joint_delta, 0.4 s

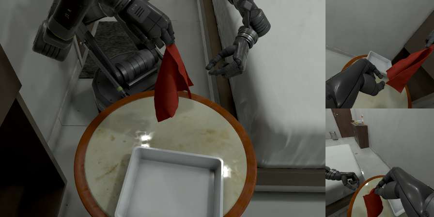R joints 51 49 3 112 72 -94 40, 529 -301 891, 3 53 -84, 100 -5 0, 0, tips 15 40 126, 16 53 126, 6 45 63, -10 43 56, -22 42 51. L joints 66 9 -54 69 95 -46 20, 568 -152 732, -47 -77 -43, -86 50 4, 0, tips 15 -36 123, 16 -58 124, 6 -43 73, -10 -40 65, -21 -39 58. Torso joints 122. Camera 931 -711 1274, -48 47 -74, 69 72 0

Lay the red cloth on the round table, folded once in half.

R533493485432580480378500t502519493i504483493m500500500r500500500l501499500 L495476521447558440414507t499505502i499495502m500499500r500500500l500500501
